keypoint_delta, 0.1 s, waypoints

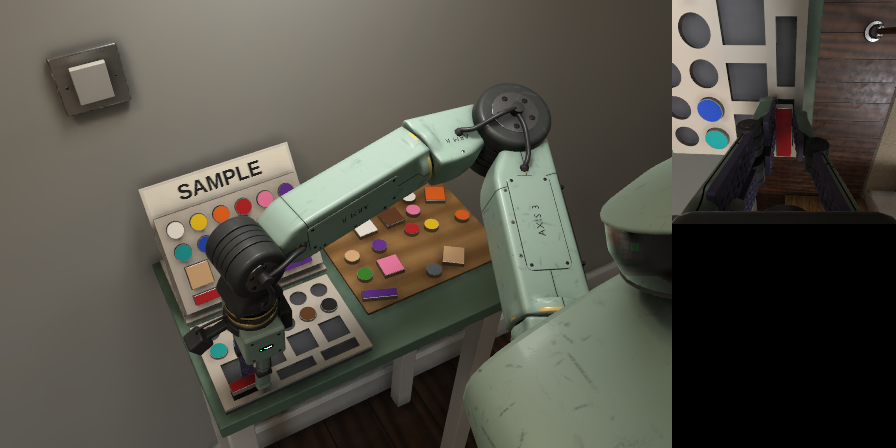R -118 786 486, -4 100 3, 45 5 -89, 15. Base. Camera 833, -1 72 70, 100 1 0

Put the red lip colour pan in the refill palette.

R501512499503501491495500508 B500500500
